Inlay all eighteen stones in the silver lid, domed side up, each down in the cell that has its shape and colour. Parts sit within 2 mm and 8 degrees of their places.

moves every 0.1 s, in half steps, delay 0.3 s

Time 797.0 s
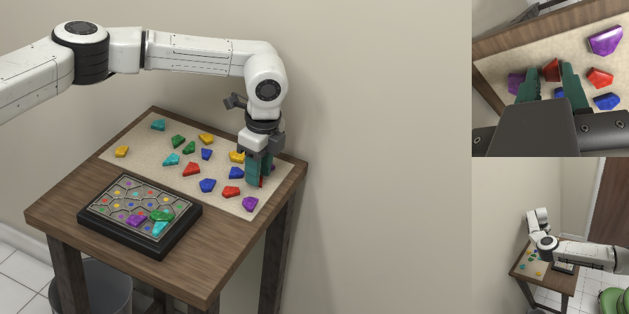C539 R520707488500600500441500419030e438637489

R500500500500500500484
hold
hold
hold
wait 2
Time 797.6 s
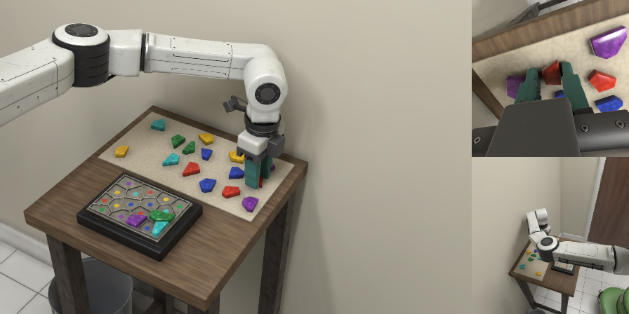C539 R520707488500600500441500419030e438637488

hold
R499500498500500500493
hold
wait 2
R500486500
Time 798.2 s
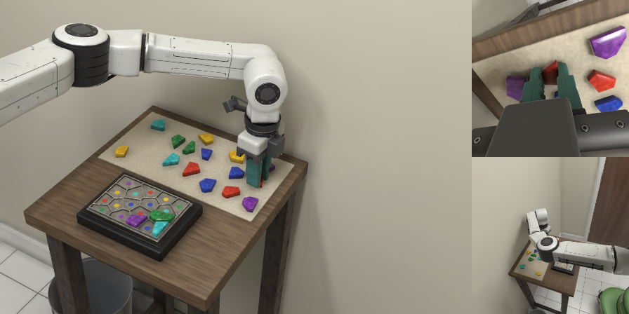C539 R520707488500600500441500419020e438637489

R497474500500502500500
R481464493500512500500e482474513
R459460485500524500500
R430462478500536500500
R407470471500546500500
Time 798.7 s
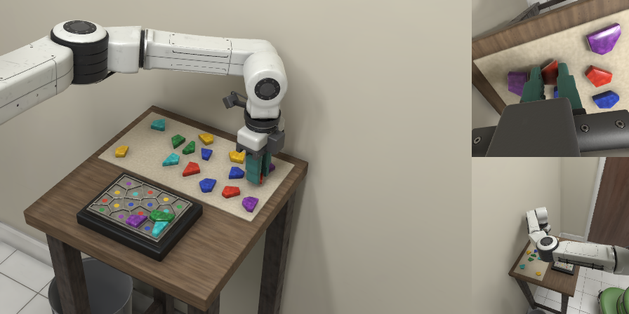C539 R517702487500600500437500423020e436635490

R392478465498556501500e404484531
R386482460498560501500e401482525
R383486460498562501500e397482521
R380490460498562501500
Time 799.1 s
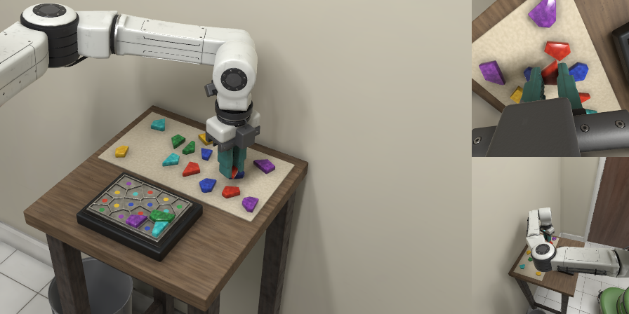C539 R501696481501600500417501445020e419630496

R380494460500562503500
R383492460501564502500e398490502
R388498463498564501500e401486497
R398500465498562501500
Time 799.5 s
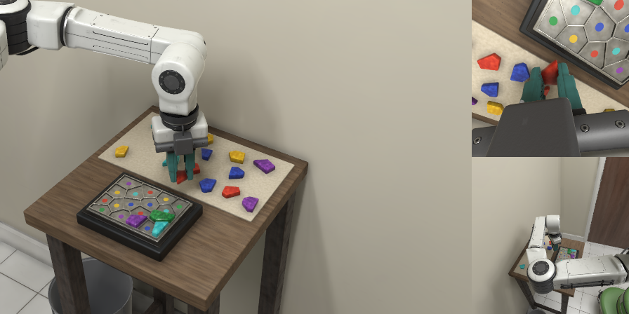C539 R476694473501600500401501486020e398628499

R412504469498556501500
R430504475500548500500
R452510483500536500500
R471512490498524501500
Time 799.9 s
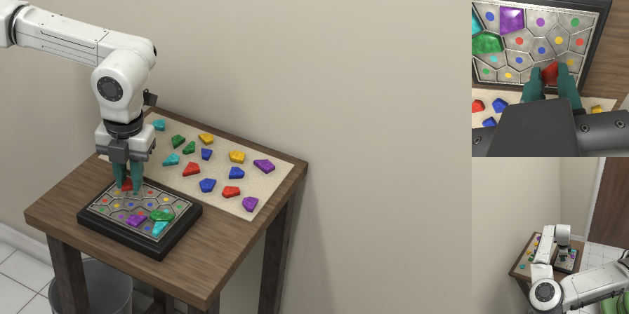C539 R454694465501600500405501530020e379626497

hold
R496502498
hold
hold
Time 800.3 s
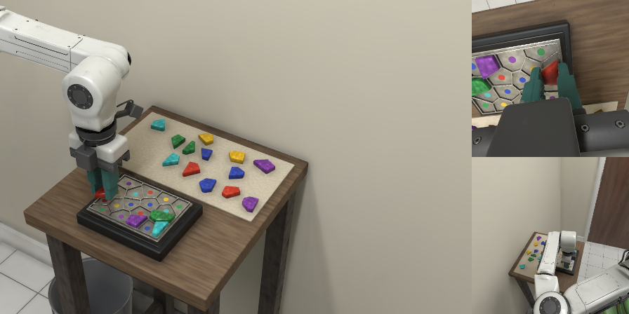C539 R447696463500600499412500548020e372627496

hold
R501506502
R501512502
R501512502
R501510502
R500508500
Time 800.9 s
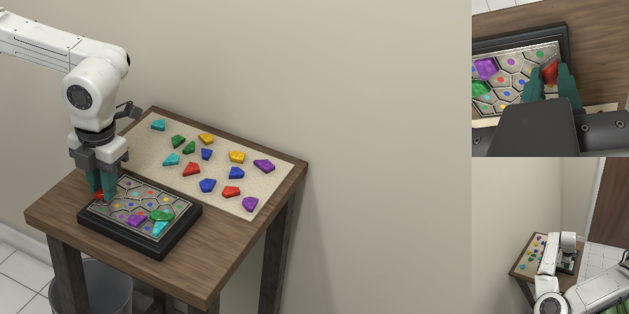C539 R447697463500600499412500548020e372628496

R500506500503500500510
R500502500503500500503
R500500500500500500500
hold
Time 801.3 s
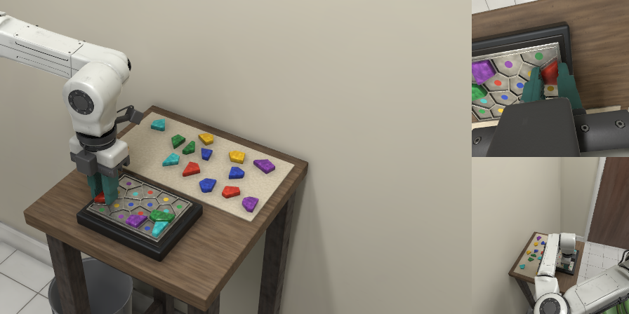C539 R447699463500600499412500548020e372629496

hold
hold
hold
hold
